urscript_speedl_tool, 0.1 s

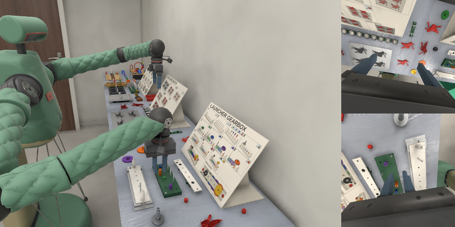R -28 510 701, 0 100 0, -95 0 -31, 24. L -73 313 1262, 0 100 0, 28 0 -96, 110. Base. Camera 613, 1 37 93, 100 -3 0

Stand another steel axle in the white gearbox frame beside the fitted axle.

speedl(in_tool([-0.031, -0.165, 0.046, 0.00, 0.00, 0.00]), a=5) # right
rq_move(199) # right
speedl(in_tool([-0.003, -0.006, -0.002, 0.00, 0.00, 0.00]), a=5) # left
rq_move(0) # left
set_base([0.000, 0.000, 0.00])
